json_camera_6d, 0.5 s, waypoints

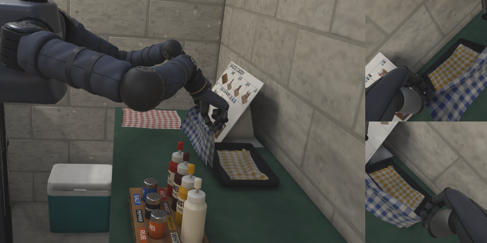R 91 19 1246, -4 94 34, 95 -7 30, 0, tips 15 46 121, 23 56 124, 6 51 123, -11 42 56, -22 42 51. L 59 -56 1456, -4 95 32, -100 -4 2, 0, tips 14 -50 121, 21 -56 125, 4 -53 123, -13 -51 122, -28 -53 109. Base. Camera 605, 9 -94 -33
{"right": {"position": [0.091, 0.019, 1.246], "rotation": [-0.304, -0.339, 0.891, 0.952, -0.069, 0.298], "gripper": 0.000, "thumb": [0.015, 0.046, 0.121], "index": [0.023, 0.056, 0.124], "middle": [0.006, 0.051, 0.123], "ring": [-0.011, 0.042, 0.056], "little": [-0.022, 0.042, 0.051]}, "left": {"position": [0.059, -0.056, 1.456], "rotation": [-0.032, 0.322, -0.946, -0.999, -0.044, 0.019], "gripper": 0.000, "thumb": [0.014, -0.050, 0.121], "index": [0.021, -0.056, 0.125], "middle": [0.004, -0.053, 0.123], "ring": [-0.013, -0.051, 0.122], "little": [-0.028, -0.053, 0.109]}, "base": [0.000, 0.000, 0.000]}

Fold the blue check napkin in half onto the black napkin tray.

{"right": {"position": [0.092, 0.021, 1.240], "rotation": [-0.295, -0.339, 0.893, 0.955, -0.066, 0.291], "gripper": 0.000, "thumb": [0.017, 0.056, 0.117], "index": [0.022, 0.050, 0.122], "middle": [0.005, 0.049, 0.121], "ring": [-0.011, 0.043, 0.056], "little": [-0.021, 0.041, 0.051]}, "left": {"position": [0.059, -0.056, 1.456], "rotation": [-0.031, 0.322, -0.946, -0.999, -0.043, 0.018], "gripper": 0.000, "thumb": [0.017, -0.058, 0.117], "index": [0.021, -0.047, 0.121], "middle": [0.004, -0.052, 0.123], "ring": [-0.013, -0.051, 0.122], "little": [-0.028, -0.053, 0.109]}, "base": [0.000, 0.000, 0.000]}
